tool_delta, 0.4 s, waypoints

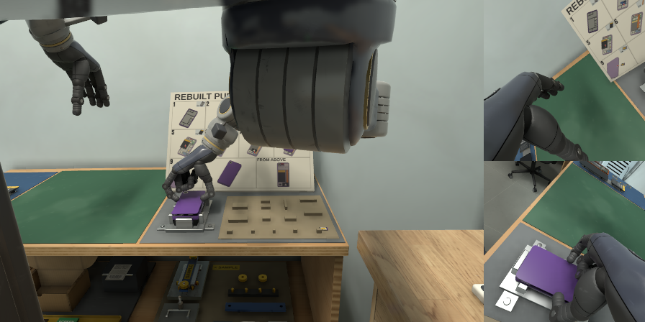R -134 326 698, -1 98 -19, -100 0 5, 33, tips 15 14 110, 15 79 111, 7 45 65, -10 42 58, -22 42 52. L -328 91 699, 0 100 0, -5 0 -100, 96, tips 15 12 123, 21 -106 124, 4 -106 125, -13 -107 122, -28 -104 102. Base. Camera 362, -1 31 95, 100 3 0

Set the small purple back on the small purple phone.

R499500504500500500485t500503500i501498500m500500500r500500500l500500500 L500500500 B500500500
